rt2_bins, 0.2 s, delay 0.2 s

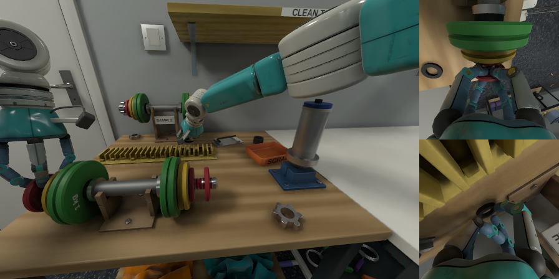R 720 -72 16, 63 12 -77, 75 14 64, 0, tips 0 23 86, 21 0 122, 0 13 124, -22 0 122. L 437 221 82, -26 6 -97, -79 -58 17, 10, tips 0 11 122, 11 0 123, 0 -12 122, -12 0 122. Base. Head -14 24. Camera 166 -23 251, 89 -22 -40, -25 -97 0

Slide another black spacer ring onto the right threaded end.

0 119 126 131 128 128 128 255 128 128 128 128 128 128 128 128 128 128 128 128 128 127 128 128 128 128 222 128 130 128 130 128 128 128 126 128 126 128 128 128 128 128 128 128
